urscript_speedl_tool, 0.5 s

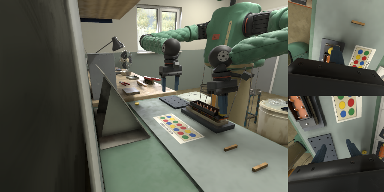R 134 203 768, 0 100 1, -93 0 -36, 64. L 306 241 542, 7 98 -18, -93 0 -36, 0. Base. Camera 1193, -1 30 95, 100 3 0

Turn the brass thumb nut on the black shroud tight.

speedl(in_tool([-0.001, -0.001, -0.001, 0.00, 0.00, 0.00]), a=5) # right
rq_move(106) # right
speedl(in_tool([0.002, -0.041, -0.001, 0.00, 0.00, 0.00]), a=5) # left
rq_move(255) # left
set_base([0.000, 0.000, 0.000])
